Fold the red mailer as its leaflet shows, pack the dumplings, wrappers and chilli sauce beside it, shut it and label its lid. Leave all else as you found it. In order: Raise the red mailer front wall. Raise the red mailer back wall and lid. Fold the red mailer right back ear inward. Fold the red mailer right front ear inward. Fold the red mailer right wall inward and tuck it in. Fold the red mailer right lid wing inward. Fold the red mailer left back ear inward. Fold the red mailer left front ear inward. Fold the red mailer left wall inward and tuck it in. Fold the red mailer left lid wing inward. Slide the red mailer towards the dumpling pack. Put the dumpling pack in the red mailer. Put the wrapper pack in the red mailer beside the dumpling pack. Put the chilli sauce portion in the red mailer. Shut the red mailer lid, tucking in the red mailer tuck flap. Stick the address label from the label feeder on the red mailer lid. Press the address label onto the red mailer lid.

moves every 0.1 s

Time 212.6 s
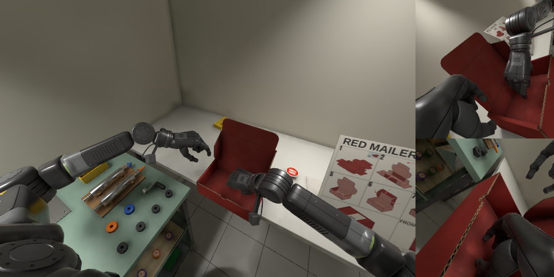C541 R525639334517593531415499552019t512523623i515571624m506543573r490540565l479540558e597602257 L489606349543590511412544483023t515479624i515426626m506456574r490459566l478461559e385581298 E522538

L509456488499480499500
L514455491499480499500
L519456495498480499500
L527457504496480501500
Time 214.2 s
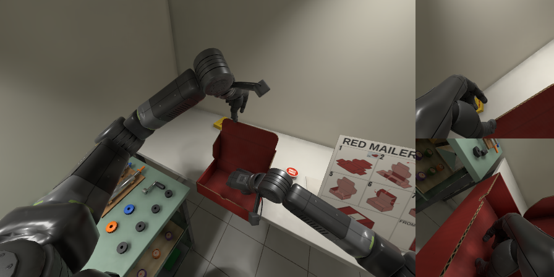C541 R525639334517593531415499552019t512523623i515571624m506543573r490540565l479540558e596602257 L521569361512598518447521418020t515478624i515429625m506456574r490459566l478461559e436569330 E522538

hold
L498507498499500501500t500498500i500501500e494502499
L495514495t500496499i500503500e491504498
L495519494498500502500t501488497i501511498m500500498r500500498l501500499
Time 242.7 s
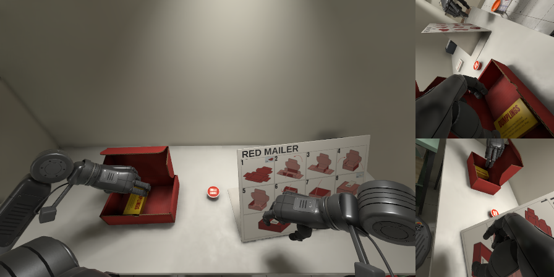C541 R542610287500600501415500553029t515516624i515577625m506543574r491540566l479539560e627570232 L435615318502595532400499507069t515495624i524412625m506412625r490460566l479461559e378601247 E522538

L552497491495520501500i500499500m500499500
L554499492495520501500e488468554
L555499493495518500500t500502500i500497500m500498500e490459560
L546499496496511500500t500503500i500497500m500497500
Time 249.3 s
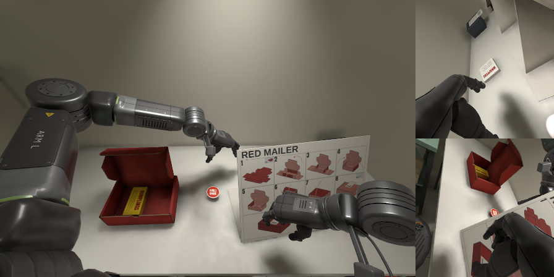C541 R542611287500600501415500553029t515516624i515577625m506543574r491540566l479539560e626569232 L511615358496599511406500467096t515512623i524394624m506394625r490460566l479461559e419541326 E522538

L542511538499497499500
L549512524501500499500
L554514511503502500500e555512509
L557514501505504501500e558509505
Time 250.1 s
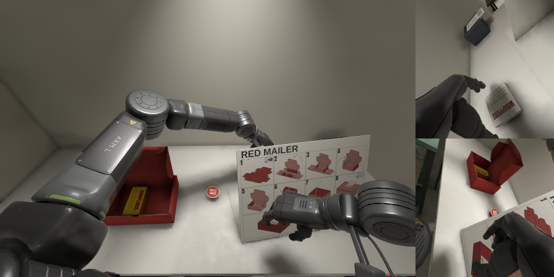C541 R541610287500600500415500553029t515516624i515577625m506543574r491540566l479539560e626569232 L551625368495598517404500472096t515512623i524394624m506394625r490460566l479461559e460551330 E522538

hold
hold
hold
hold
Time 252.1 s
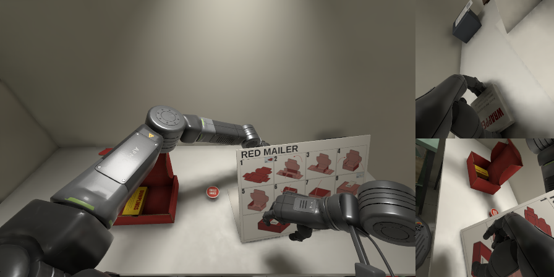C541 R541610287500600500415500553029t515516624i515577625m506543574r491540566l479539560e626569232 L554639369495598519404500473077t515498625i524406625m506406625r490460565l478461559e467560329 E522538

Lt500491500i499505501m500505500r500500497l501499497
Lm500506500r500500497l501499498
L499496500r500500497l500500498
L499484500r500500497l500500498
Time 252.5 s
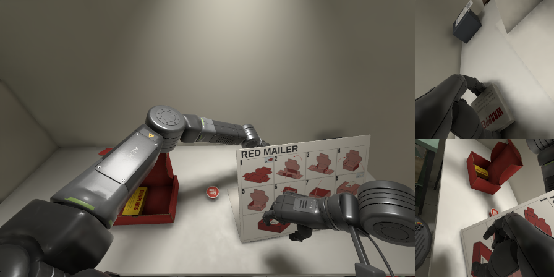C541 R541610287500600500415500553029t515516624i515577625m506543574r491540566l479539560e626569232 L554639369495598519404500473076t515497624i523406626m506407625r490460561l479460555e466560329 E522538

L499471499
L499473499i500504500r500499497l500499498
hold
hold
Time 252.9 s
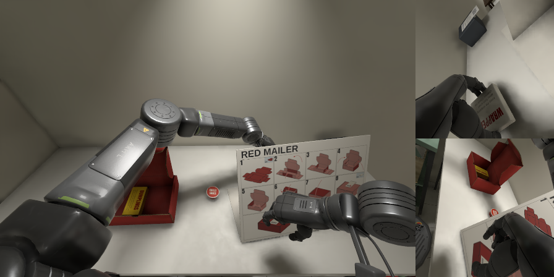C541 R541610287500600500415500553029t515516624i515577625m506543574r491540566l479539560e626569232 L555631369495598519404500473076t515497624i524407626m506407626r490459558l478459553e465556329 E522538

Lr500499498l500499498
L499498499
L487494499
L467487498499501499500r499498499e466486506
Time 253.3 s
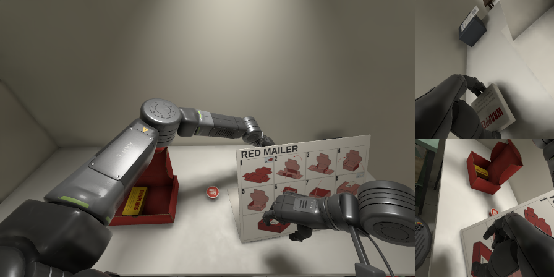C541 R541610287500600500415500553029t515516624i515577625m506543574r491540566l479539560e626569231 L553630369495598518404500473076t515497624i524407625m506407626r490458556l478458551e463555329 E522538

L448481498498501499500e448481507
L441479497497502499500e441482504
L441480493497503499500e441485500
L443480487498505500500
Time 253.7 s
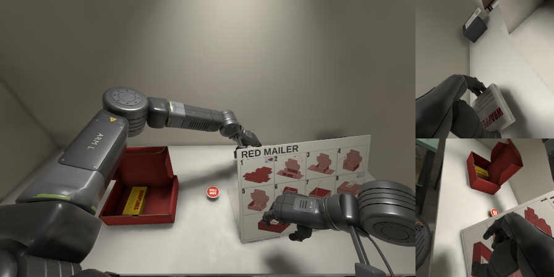C541 R541610287500600500415500553029t515516624i515577625m506543574r491540566l479539560e626569231 L533623368496599516403501475076t515497624i524407625m506407626r490457556l478458551e443548331 E522538

L447481477499507500500
L453483466499510500500
L459486457500512500500e451492486
L464488452501514501500e454493485
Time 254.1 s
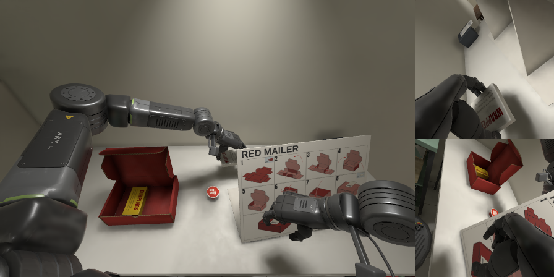C541 R541610287500600500415500553029t515516624i515577625m506543574r491540566l479539560e626569231 L515617356499599516401501487076t515497624i524407625m506407626r490457556l478458551e421544327 E522538

L467490448501515501500e458495482
L469491447501516501500e459499481
L469491447501515500500e461500479
L469491447501515500500e462501477
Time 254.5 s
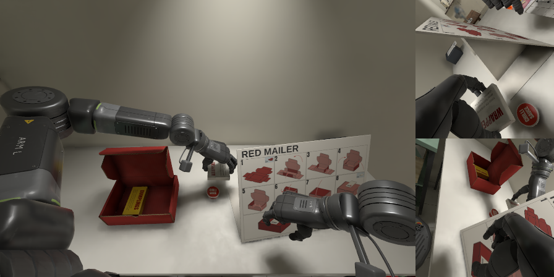C541 R541610287500600500415500553029t515516624i515577625m506543574r491540566l479539560e626569232 L503614337502598518400501507076t515497624i524407625m506407626r490457556l478458551e405543319 E522538

L475492457501512501500
L486495475500508501500
hold
L501500499
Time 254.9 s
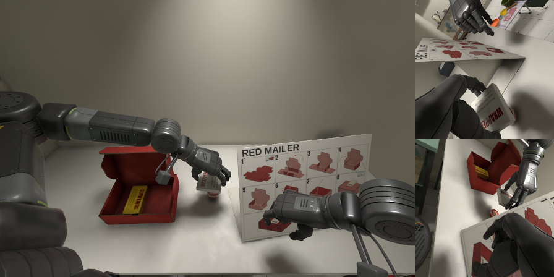C541 R541609287500600500416500553029t515516624i515577625m506543574r491540566l479539560e627569232 L496611326504598519402500518076t515497624i524407625m506407626r490457556l478458551e397543314 E522538

hold
B500500501
B497500507
B493500520
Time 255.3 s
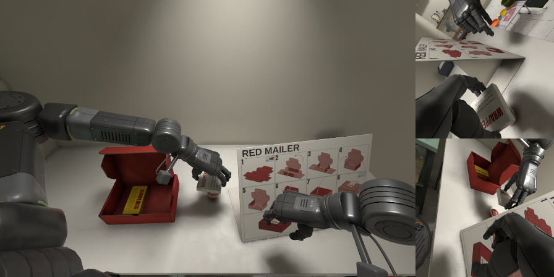C541 R541609287500600500415500553029t515516624i515577625m506543574r491540566l479539560e626569231 L496611326503598518402500518076t515497624i524407625m506407626r490457556l478458551e397543314 E522538

B487501535
B483501549
B479501559
B476501567
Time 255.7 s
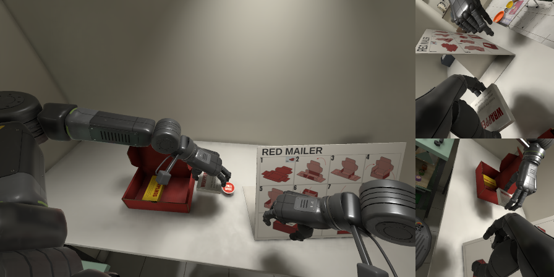C541 R541609287500600500415500553029t515516624i515577625m506543574r491540566l479539560e627569231 L496611325503598518402500518076t515497624i524407625m506407626r490457556l478458551e397543314 E522538

B474501573
B473500575
B474500573
B476500569
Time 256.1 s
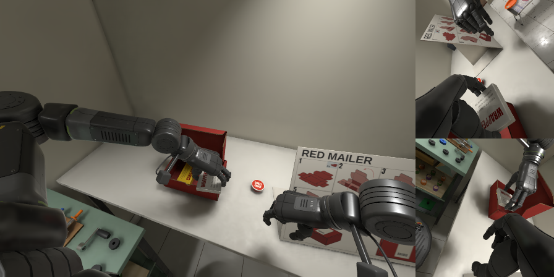C541 R542609287500600500415500553029t515516624i515577625m506543574r491540566l479539560e627569232 L497611326504598518402500518076t515497624i524407625m506407626r490457556l478458551e398543315 E522538

B478500562
B482501550
B487501538
B492500524
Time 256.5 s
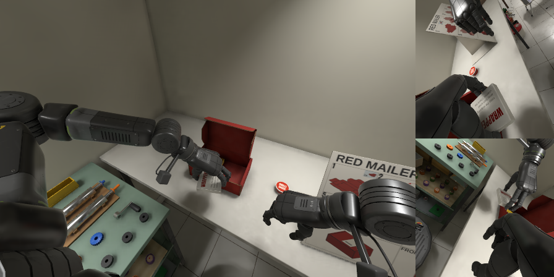C541 R542609287500600501415500553029t515516624i515577625m506543574r491540566l479539560e627569233 L497611326504598519402500518076t515497624i524407625m506407626r490457556l478458551e398543315 E522538

B496500511
hold
hold
hold
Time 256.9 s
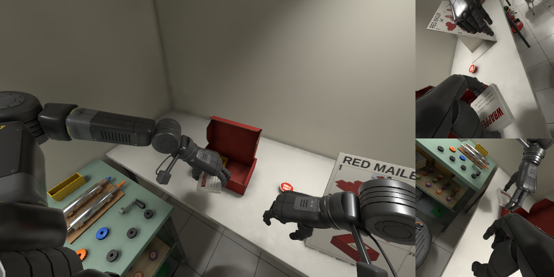C541 R541609287500600500415500553029t515516624i515577625m506543574r491540566l479539560e626569232 L496611326504598518402500518076t515497624i524407625m506407626r490457556l478458551e397543314 E522538

hold
hold
R506499498500503500500 L504501520500507500500
R513499497500505500500 L508503541500513500500
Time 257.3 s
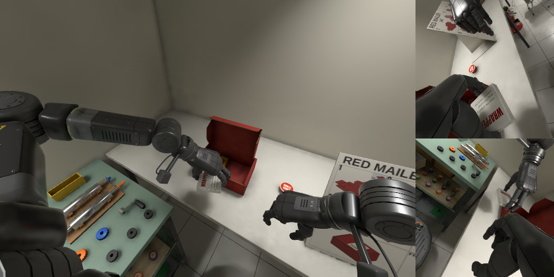C541 R542609287500600500416500554029t515516624i515577625m506543574r491540566l479539560e627569231 L497611328504598518402500521076t515497624i524407625m507407626r490457556l478458551e398543315 E522538

R518499497500507500500 L510504555500517500500
R518500497500507500500 L511505555501518500500
R517500496500507500500 L511508551501516500500
R517499496500507500500 L511513545501513499500e533516518
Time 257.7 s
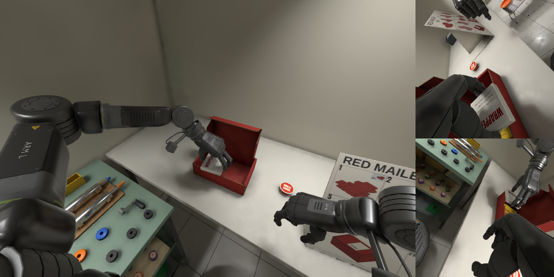C541 R549609286500600500421500562029t515516624i515577625m506543574r491540566l479539560e629567223 L501614349507598517409500542076t515497624i524407625m506407626r490457556l478458551e408549322 E522538

R517499496500507500500 L510520534501508499500t501491501m499505500e529515514
R517499496500507500500 L509525523501504500500e523515510
R517499496500507500500 L505526512e515515506
R517499496500507500500 L502524505e508513503
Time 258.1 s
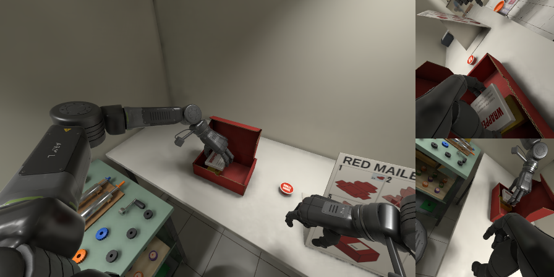C541 R555609284500600500428500569029t515516624i515577625m506543574r491540566l479539560e630566215 L504623359509598516413500549076t516497625i524407625m506407626r490457556l478458551e418555326 E522538

R517498496500507500500 L500520501e504510501
R516499496500507500500 L500519499e504509501
R510499497500505500500 L499512499
hold
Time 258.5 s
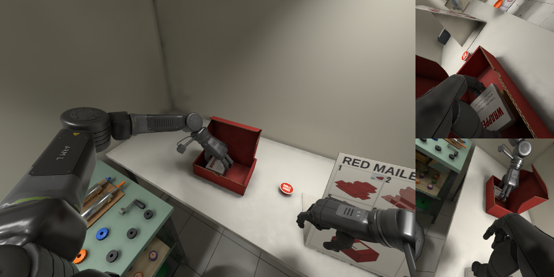C541 R561610284500600500434500575029t515516624i515577625m506543574r491540566l479539560e631564209 L505631360509598517413500549076t516497625i524407625m506407626r490457556l478458551e419559327 E522538

R500499500
hold
hold
hold
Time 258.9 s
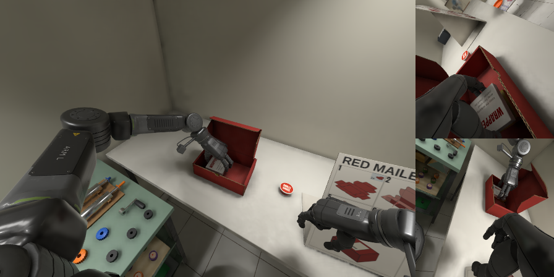C541 R562609284500600500434500575029t515516624i515577625m506543574r491540566l479539560e631564209 L505631360509598517413500549076t516497625i524407625m506407626r490457556l478458551e419559327 E522538

Lt499491500
R498498499
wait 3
Lt500494500m501503499
Lt500498500i500501500m500501500
Lt500501500i500499500m500499500
Lt500501500i500499500
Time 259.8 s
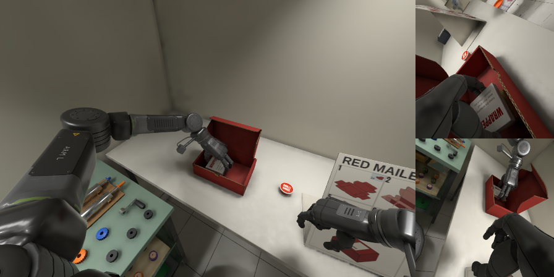C541 R561609284500600500434500575029t515516624i515577625m506543574r491540566l479539560e630564209 L505631360509598517413500549078t515499624i524405625m506406625r490457556l478458551e419559327 E522538

Lt500502500i500498500m500498500
L500500500t500502500i500498500m500498500
Lt500506500i500494500m500494500r500501501l500501501
Lt500506500i500496500m500495500r500501502
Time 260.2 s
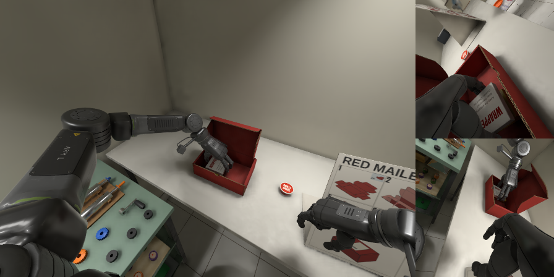C541 R561609284500600500434500575029t515516624i515577625m506543574r491540566l479539560e631564209 L505632360509598517413500549088t515503624i524400625m506401625r490458556l478459551e419559327 E522538

Lm500497500r500502506l501502505
Lr500501504l501501503
L499496499r500501507l501501505
L499482497l501501504
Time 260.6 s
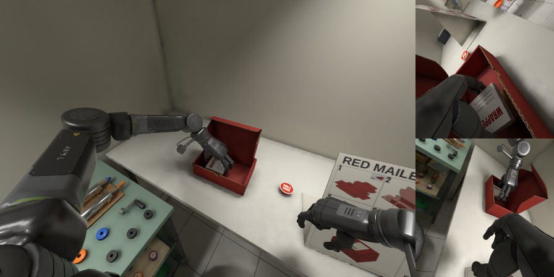C541 R561609284500600500434500575029t515516624i515577625m506543574r491540566l479539560e630564209 L505631360509598517413500549092t515506624i524400625m506400625r490459563l479461557e419559327 E522538

L497466494r500501503
L493456484r500500502l500500502
L491456473500499500500t500498500i500502500m500502500e477474490
L505466465500497500500t500495501r501500500e486476493
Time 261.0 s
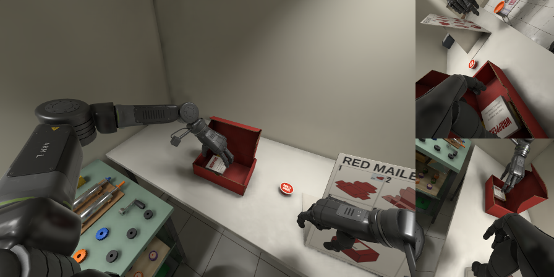C541 R561609284500600500434500575029t515516624i515577625m506543574r491540566l479539560e631564209 L502615353509598517412500548089t515505624i524401625m506401625r490460566l478461559e413552325 E522538

L525477462499494500500t500498500i500502500r501500500e504478500
L541488463499493500500t500498500m500501500r500500499e521483507
L548493466499492500500t500494501i500503501m500503500r499500498l500500498e533480510
L551496467499491500500t500498500i500503500m500504500r499500500l501500500e542478510
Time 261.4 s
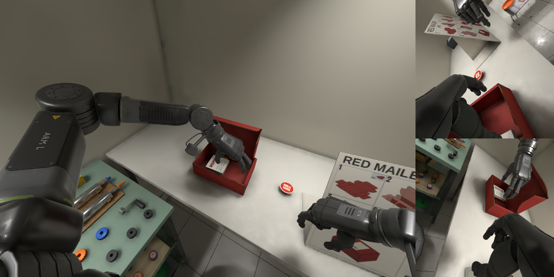C541 R561609283500600500434500575029t515516624i515577625m506543574r491540566l479539560e631564209 L518611339507598517408500539082t515500625i524404626m506403625r490460565l478461559e418544326 E522538

L551496468499491500500t500497500i500502500m500502500e547474508
L551499472499491500500t500502499i500499499m500502500l500500501
L553502479499491500500i500499500m500501500
L555508490499491500500t500496500i500503500m500503500r500500499l500500499
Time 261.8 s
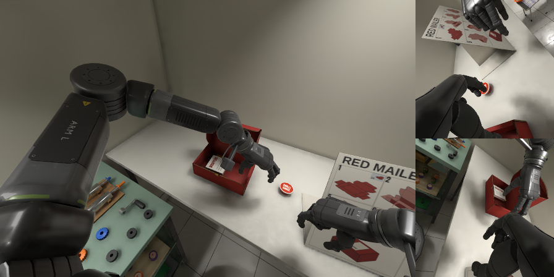C541 R561609284500600500434500575029t515516624i515577625m506543574r491540566l479539560e630564209 L538611330504599517404499528081t515501624i524404625m506406625r490460566l478461560e438535329 E522538

L556513499499492500500t500498500i500503500r500500501l501500500e561501500
L555516504499492500500t500497500i500501500r500500501e560507497
Re500502500 L555516506500492499500t500493500i500503500m500504500r500500498l500500499e556515495
L554517507500492499500t500499500i500501500m500501500r501500500l500500501
